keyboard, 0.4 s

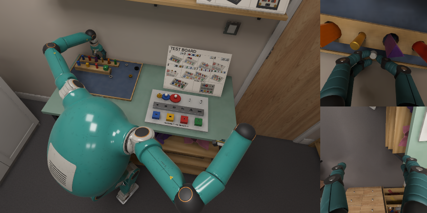R 330 811 326, 0 100 0, 17 0 99, 126, tips 0 -75 146, 12 74 147, -12 74 147. L -420 994 1219, 8 97 21, -100 7 5, 10, tips 0 14 145, 12 -15 146, -12 -11 146. Base. Camera 1824, 4 80 60, 100 -5 0

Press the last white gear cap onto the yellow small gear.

L> d83 s13 x10
